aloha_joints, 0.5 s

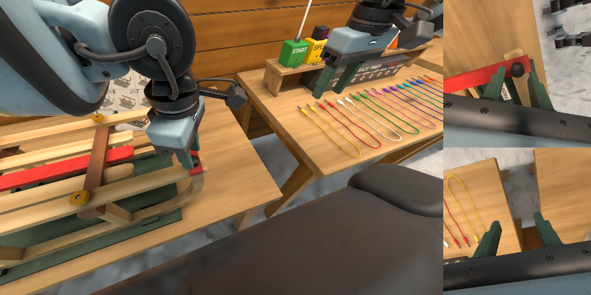R joints 157 71 -104 111 -71 106 42, 420 -384 312, 0 0 -100, 0 100 0, 54. L joints 138 10 -88 105 -71 90 -25, 386 -27 258, -1 0 -100, -87 50 0, 37. Torso joints 377. Base. Head -20 52. Camera 196 -26 512, 58 -21 -79, -34 -94 0
[2.402, 0.178, -1.534, 1.828, -1.236, 1.578, -0.439, 0.34, 2.738, 1.236, -1.812, 1.938, -1.231, 1.851, 0.727, 0.49, 0.377, 0.000, 0.000, 0.000, -0.348, 0.908]

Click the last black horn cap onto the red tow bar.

[2.375, 0.178, -1.556, 1.846, -1.268, 1.554, -0.428, 0.34, 2.738, 1.237, -1.812, 1.939, -1.231, 1.851, 0.727, 0.49, 0.377, 0.000, 0.000, 0.000, -0.348, 0.908]
